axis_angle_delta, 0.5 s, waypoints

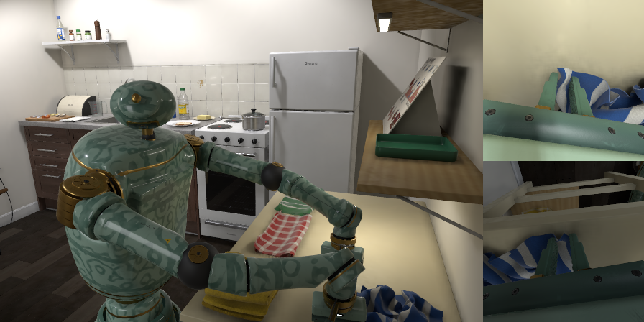R 667 -113 775, -2 16 -99, -99 -13 0, 20. L 653 90 775, 0 -15 -99, 100 -8 1, 20. Base. Camera 716 -801 1392, -35 89 -27, 93 36 -2

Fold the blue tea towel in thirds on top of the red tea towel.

right position: -0.1 0.0 -0.3; rotation: -0.68 0.73 -0.08 0.4; gripper: 1.5
left position: 0.0 0.0 -0.2; rotation: 0.76 -0.65 0.05 0.1; gripper: 1.4
base: 0.0 0.0 0.0
